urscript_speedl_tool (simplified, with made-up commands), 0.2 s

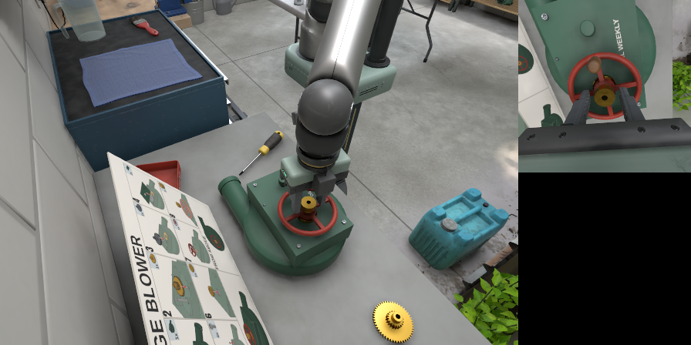R 90 474 349, 0 100 0, 94 0 34, 44. Camera 629, -1 74 67, 100 2 0

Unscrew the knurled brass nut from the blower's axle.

speedl(in_tool([-0.001, -0.001, 0.018, 0.00, 0.00, 0.00]), a=5)
rq_move(153)
